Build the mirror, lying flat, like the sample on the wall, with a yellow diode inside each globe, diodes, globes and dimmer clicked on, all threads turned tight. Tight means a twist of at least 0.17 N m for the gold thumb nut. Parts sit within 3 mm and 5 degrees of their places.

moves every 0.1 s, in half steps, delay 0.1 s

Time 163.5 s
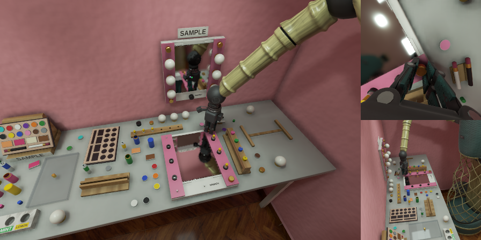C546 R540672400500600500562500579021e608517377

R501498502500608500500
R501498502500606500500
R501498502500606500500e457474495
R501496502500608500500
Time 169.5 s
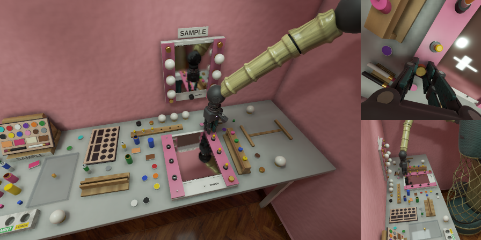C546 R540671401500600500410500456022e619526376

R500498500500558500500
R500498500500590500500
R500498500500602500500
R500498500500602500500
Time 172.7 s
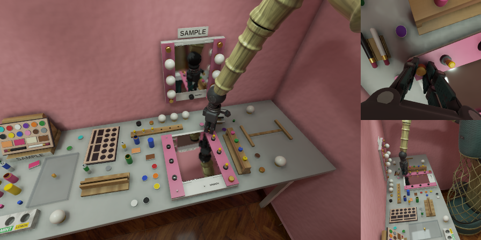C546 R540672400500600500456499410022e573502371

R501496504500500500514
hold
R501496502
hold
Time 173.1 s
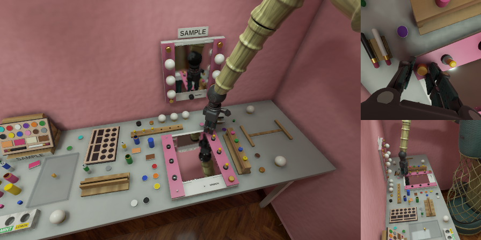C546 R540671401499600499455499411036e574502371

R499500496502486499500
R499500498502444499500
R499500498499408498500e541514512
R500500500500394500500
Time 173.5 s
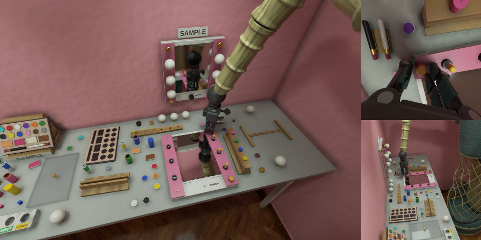C546 R540671401500600500482500402036e576502371

R502500499500392500500
R501500498500392500500
R498498499500392500500e557526511
R498500499500392500500
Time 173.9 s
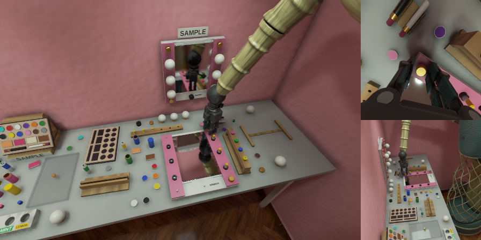C546 R540671401500600500559500419036e588506374

R500500500500392500500
R502500499500392500500e547524506
R500500500500392500500
R499500498500390500500
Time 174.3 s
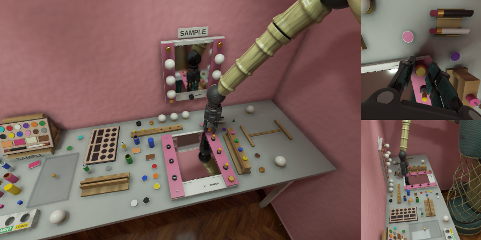C546 R540671401501600500599499488036e599512376

R499500498500392500500
R499498498498394501500
R499500498498396501500e527516501
R499500498501398502500
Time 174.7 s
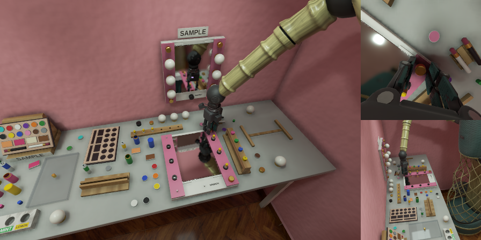C546 R540671401501600500578500563036e607517377

R498500501501398502500
R500500500500396500500
R498498501500396500500
R499500498500396500500
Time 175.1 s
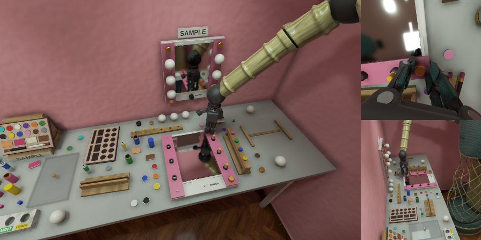C546 R540671401500600500511500599036e612520377

R499500498500396500500
R499500498500396500500e508506500
R498498499500398500500
R498498501500398500500
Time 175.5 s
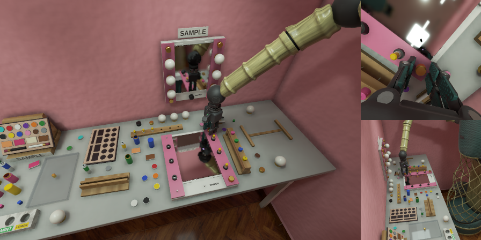C546 R540671401500600500438500578036e615523377

R500500500500396500500
R502500499500396500500
R499500498500396500500
R498500499500396500500
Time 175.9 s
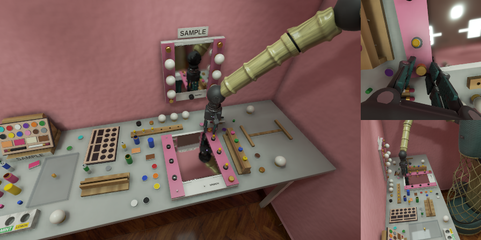C546 R540671401500600500401500513036e618525376

R498498499500396500500
R500498500500416500500
R500500500500458500500
R500500500500488500500
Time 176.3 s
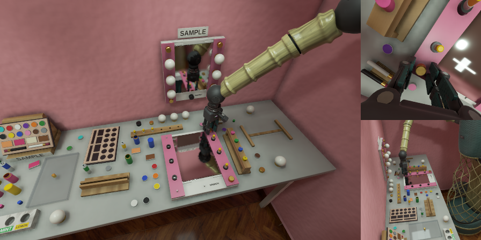C546 R540671401500600500414500449036e619526376

hold
R499498498500500500465
hold
hold
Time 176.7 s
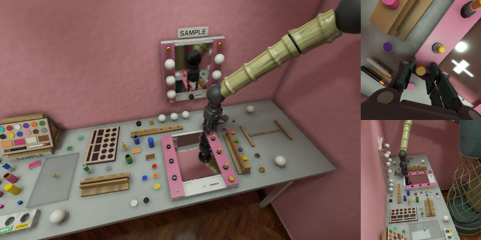C546 R540671401500600500415500447031e620526376

hold
R500500500
hold
R500500500500520500500
R500500500500560500500
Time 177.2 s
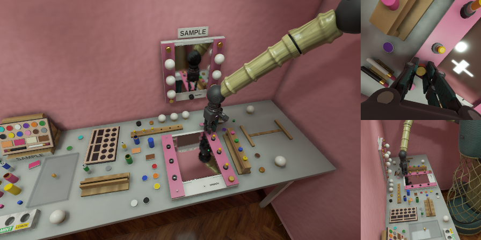C546 R540671401500600500415500447021e620526376

R500500500500590500500
R500500500500600500500
R500500500500602500500
R500500500500602500500
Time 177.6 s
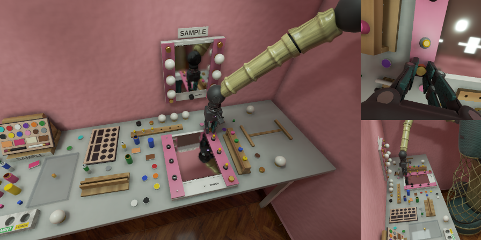C546 R540671401500600500400500502021e619525376

R500500500500602500500
R500500500500604500500
R500500500500602500500e482486501
R500500500500602500500
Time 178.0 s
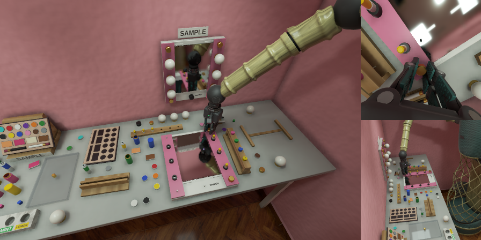C546 R540671401500600500430500571021e617524376

R498500501500602500500
R498500501500602500500
R500500500500602500500
R500500500499602498500
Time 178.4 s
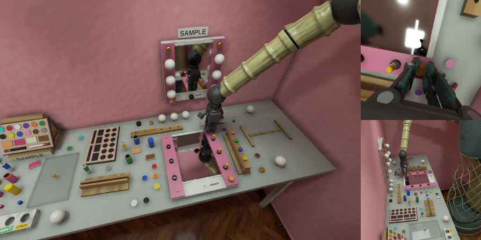C546 R540671400500600500498500600021e613521377

R500500500499602498500
R500500500500604500500
R500500500500608500500
R500498500500610500500
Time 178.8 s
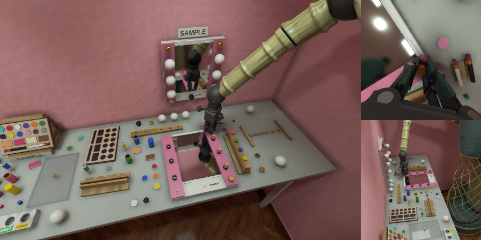C546 R540671400500600500567500574022e609518377

R500498500499612498500e462476498
R501498502499612498500
R501498502501610498500
R501498502502610499500
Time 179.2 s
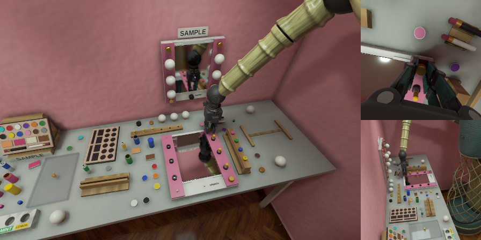C546 R540671400500600499600500502022e603514376

R500498500502610499500
R501498502500610500500
R501498502499612498500
R501498502499610498500
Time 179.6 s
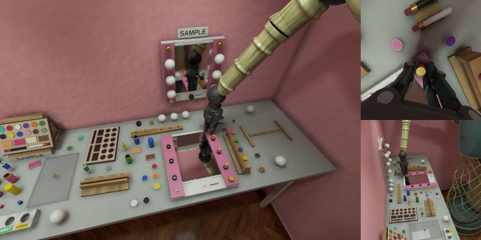C546 R540671400499600500571500430022e594509375

R499498502502610499500
R499498502502610499500e430476486
R499498502500610500500
R499498502500578500500
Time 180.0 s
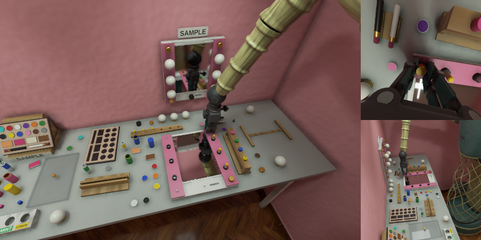C546 R540672400499600500499500400022e582504373

R501498504502536499500
hold
hold
R501498504500500500515
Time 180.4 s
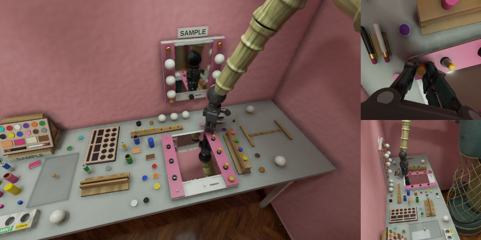C546 R540672400499600500464500407021e577503372

hold
hold
hold
R497500497
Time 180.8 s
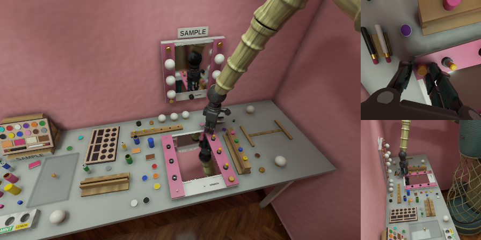C546 R540671401499600500464499407037e577503372

hold
hold
hold
R502470499e486468487
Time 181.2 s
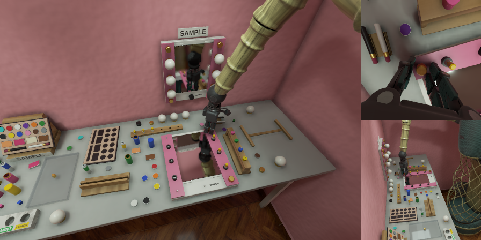C546 R540671401500600500464500407037e577503372

R505440496500498500526e490442480
R515428488502488499500e518432481
R533438476499474498500e539438485
R552458469499454498500e554456492
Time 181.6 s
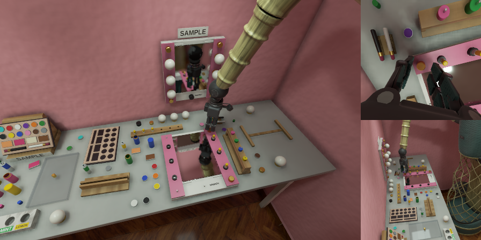C546 R542662400500600500467500405055e577493369

R565480464498438501500e563470497
R573494455498432501500e562480498
R576498452500432500500e557484497
R579500449500432500500
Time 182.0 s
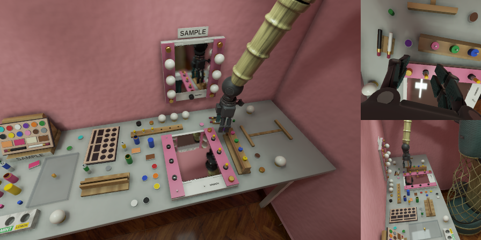C546 R555656392500600500509500400063e589485367

R578498452499430498500
R578500452499430498500
R577500454499432498500
R573500455500438500500
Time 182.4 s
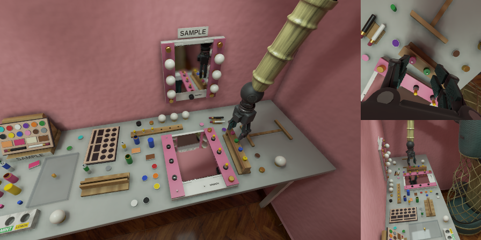C546 R572656381500600500558500418063e598481366

R566500459500444500500
R556498464499450498500e480488495
R545498469499458498500e535496499
R542500472499464498500e577504500
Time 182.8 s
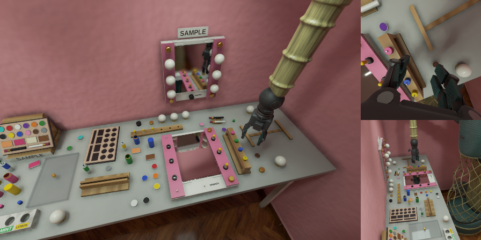C546 R587656373500600500587500451063e597478364

R545502475500466500500e568506498
R550502470500458500500e567504496
R560500461500444500500e578502491
R572498453499434498500e583502486
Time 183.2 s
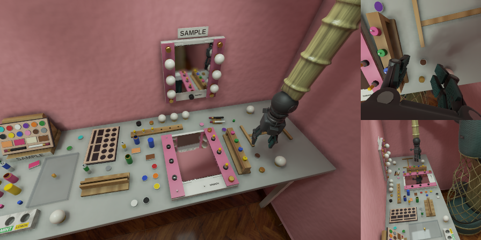C546 R597656367500600500598500478063e614479364

R579498449499432498500e576500483
R573502455500436500500e565502486
R560508463500442500500
R539514475500460500500
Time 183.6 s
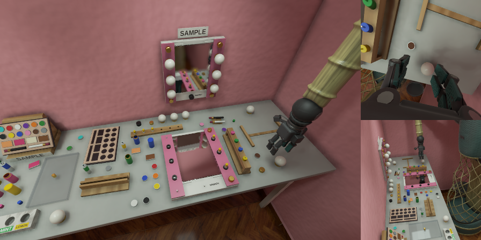C546 R613656357500600500596500527063e631479360

R519520486499482498500
R509520494
R504516499
R501510498500500500500
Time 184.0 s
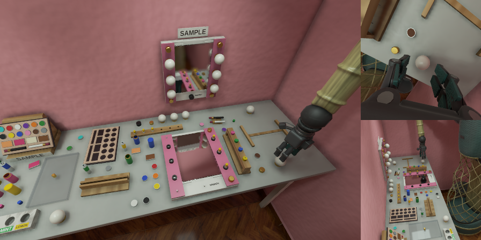C546 R619660353500600500589500545063e637483361

R501504498
R499500498
hold
hold
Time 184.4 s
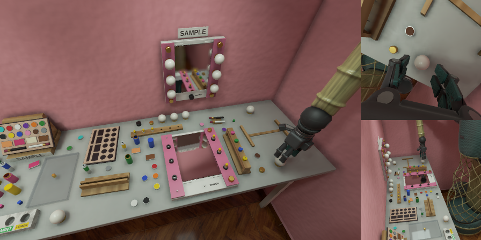C546 R619661353500600500589500545063e639485361

hold
hold
R502522499
R506542500
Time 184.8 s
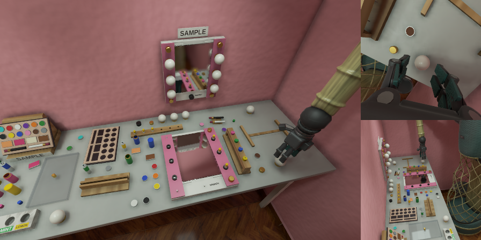C546 R619662353500600500589500545063e639485361

R507544502
R505536503
R500530500
R499526498
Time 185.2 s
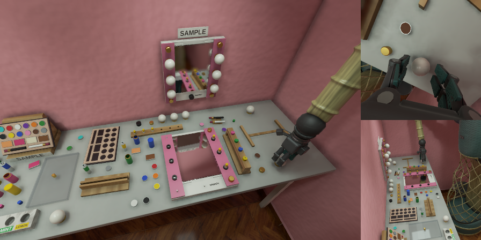C546 R620671354500600500589500545063e642494363

R498516499
hold
hold
R499498498500500500460
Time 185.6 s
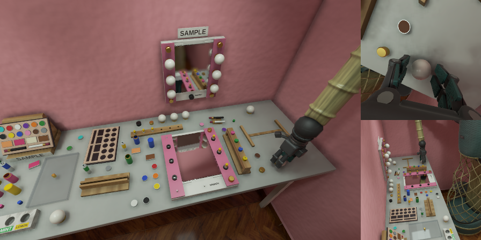C546 R620674354500600500589500545063e644499364

R499498498500500500460
R499498498500500500460
R500500500500500500490
R500500500500500500490
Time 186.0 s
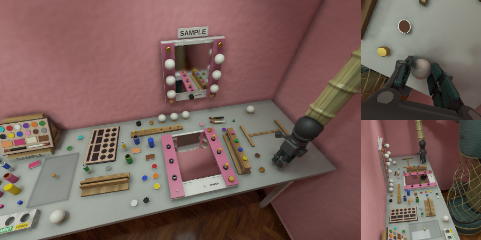C546 R620674354500600500589500545045e644499364

R498498501500500500490
hold
R499500498
hold
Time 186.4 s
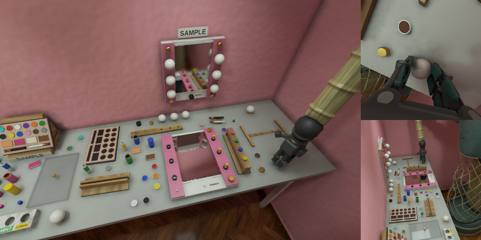C546 R620674354500600500589500545045e644498364

hold
hold
R498470501
R498440501
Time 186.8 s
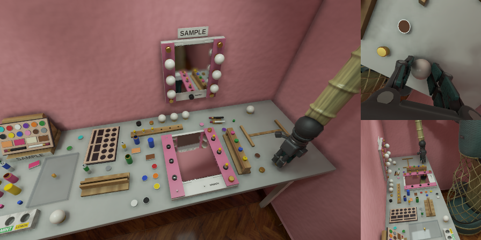C546 R620673354500600500589500545045e644499364

R495418497
R491412496
R470418496499508498500
R444432492499518498500
